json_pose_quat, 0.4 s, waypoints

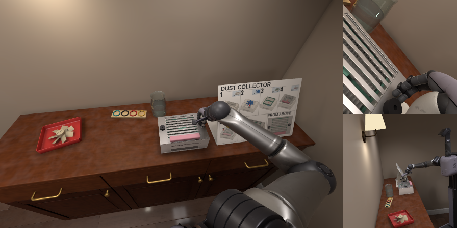R 414 -420 959, 0 0 -100, 89 -45 0, 35, tips 13 16 105, 20 63 105, 6 63 106, -9 34 55. Base. Head -33 46. Camera 117 -47 1486, 58 -38 -72, -55 -83 0
{"arm": {"position": [0.414, -0.420, 0.959], "rotation": [0.002, 0.853, 0.522, 0.001], "gripper": 0.035, "thumb": [0.013, 0.016, 0.105], "index": [0.020, 0.063, 0.105], "middle": [0.006, 0.063, 0.106], "ring": [-0.009, 0.034, 0.055]}, "base": [0.000, 0.000, 0.000], "head": [-0.585, 0.798]}

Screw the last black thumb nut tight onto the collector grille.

{"arm": {"position": [0.415, -0.420, 0.958], "rotation": [0.002, 0.855, 0.519, 0.001], "gripper": 0.023, "thumb": [0.013, 0.022, 0.105], "index": [0.020, 0.057, 0.106], "middle": [0.005, 0.056, 0.106]}}
